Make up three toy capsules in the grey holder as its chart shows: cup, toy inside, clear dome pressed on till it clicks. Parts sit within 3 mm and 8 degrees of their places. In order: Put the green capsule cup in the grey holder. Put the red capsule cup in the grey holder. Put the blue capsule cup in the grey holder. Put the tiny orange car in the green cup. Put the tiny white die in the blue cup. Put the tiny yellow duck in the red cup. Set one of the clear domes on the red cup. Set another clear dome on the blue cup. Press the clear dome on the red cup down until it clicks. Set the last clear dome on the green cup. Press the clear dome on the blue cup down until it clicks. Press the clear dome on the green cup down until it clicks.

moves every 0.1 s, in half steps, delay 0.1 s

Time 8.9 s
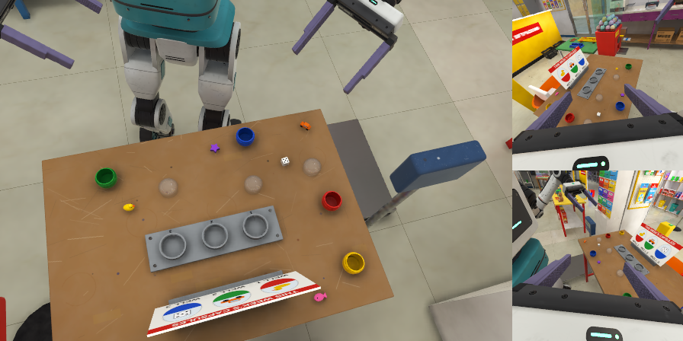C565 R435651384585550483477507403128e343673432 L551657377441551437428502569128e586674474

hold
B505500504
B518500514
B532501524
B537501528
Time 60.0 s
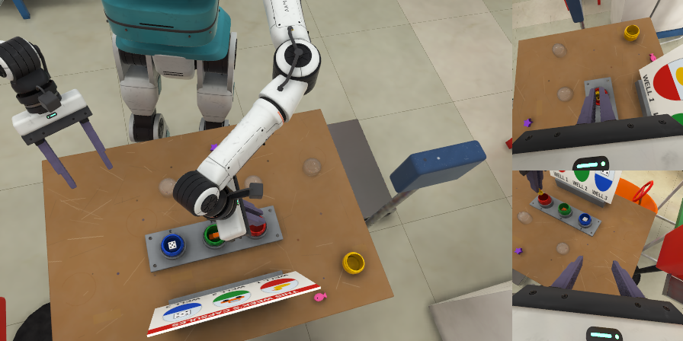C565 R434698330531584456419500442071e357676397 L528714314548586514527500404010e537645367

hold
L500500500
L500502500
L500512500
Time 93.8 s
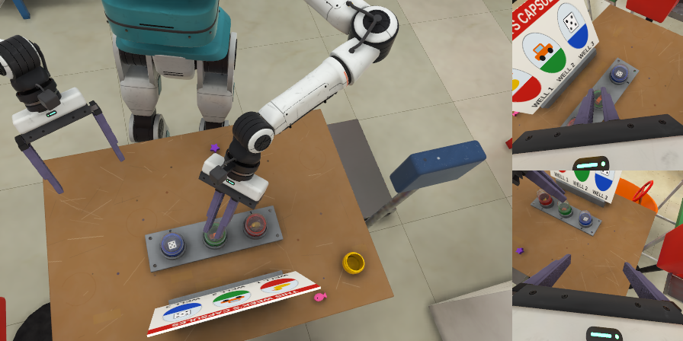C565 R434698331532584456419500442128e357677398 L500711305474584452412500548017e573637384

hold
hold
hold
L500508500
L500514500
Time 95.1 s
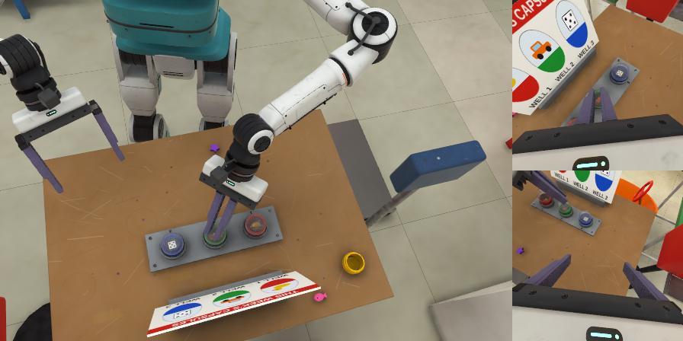C565 R433698331532584455419500442128e357677398 L499714304473583450412501548013e573639384

L504536506
L506540508
L506542508507498498500
L508546509
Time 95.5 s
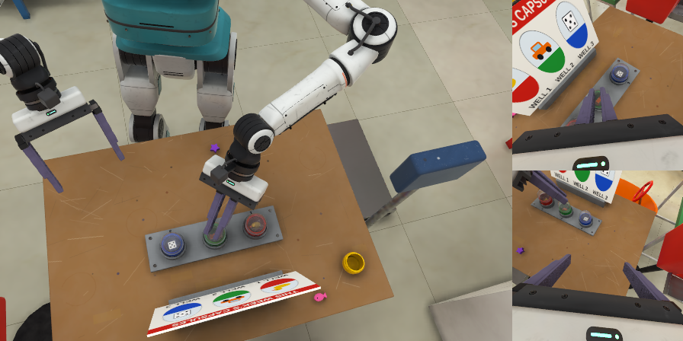C565 R433698332532584455419500442128e357677398 L499714304473582449412501548013e573640385

hold
hold
hold
R501502496 L501518504
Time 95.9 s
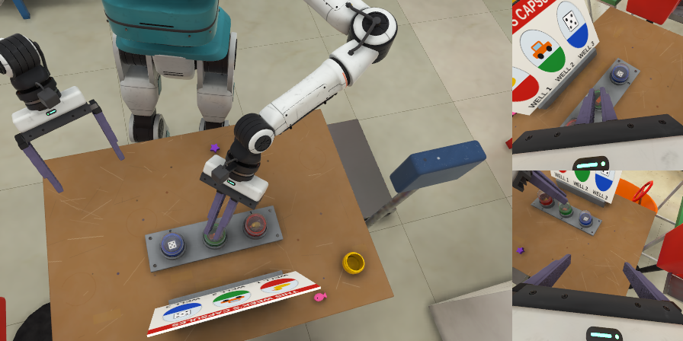C565 R433698332532584455419500442128e357677398 L500714304473582449412500548013e574640385

L499490502
Re502500501 L502454513e506470506
L509424535500500500540e527460526
L522434566500500500540
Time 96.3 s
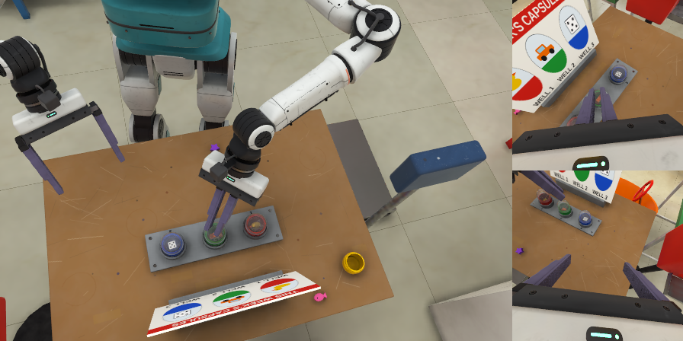C565 R434698331532584456419500442128e357677398 L501703310474583451412500547013e576635387

L530458586502500501540
L536476594503502499540
L537486599501502498540
L535494598500500500540
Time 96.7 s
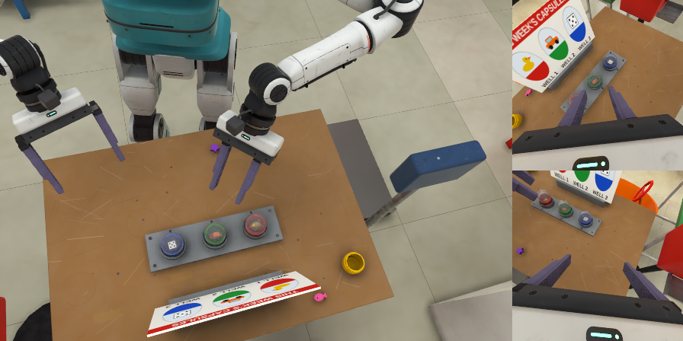C565 R434698331532584456419500442128e357677398 L508698328474584452412500548053e588633402

L534500594502500501540
L527502577502500501540
L521504558500500500540
L511504531503500499534
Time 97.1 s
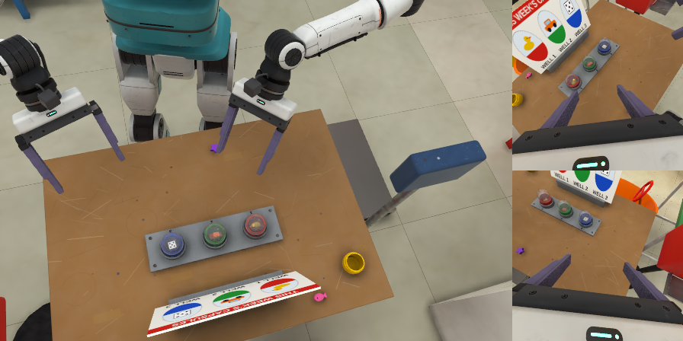C565 R434698331532584456419500442128e357677398 L514698345474583451412500548093e595635418

L503502509503500499500
hold
hold
hold
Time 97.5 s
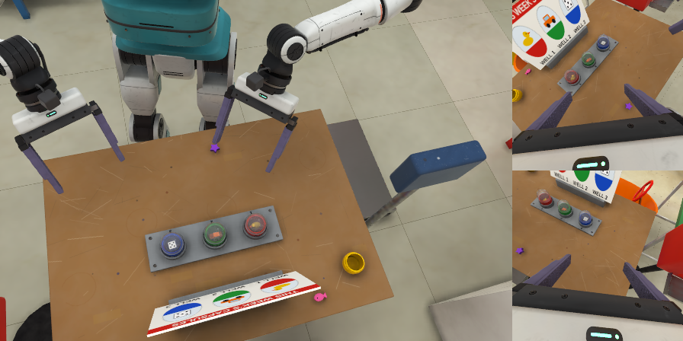C565 R434698331532584456419500442128e357677398 L514698347474584452412500548128e595636419

hold
hold
hold
hold
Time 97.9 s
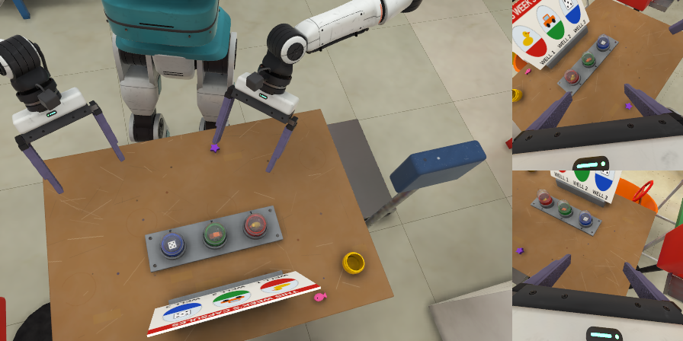C565 R434698331532584456419500442128e357677398 L514698347474584452412500548128e595635418

hold
hold
hold
hold
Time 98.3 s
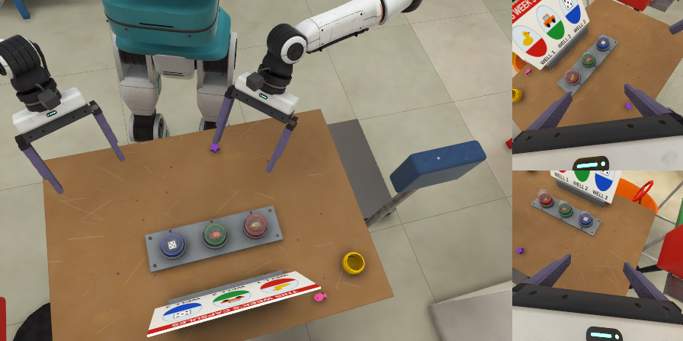C565 R434698331532584456419500442128e357677398 L514698346474584452412500548128e595635418

done
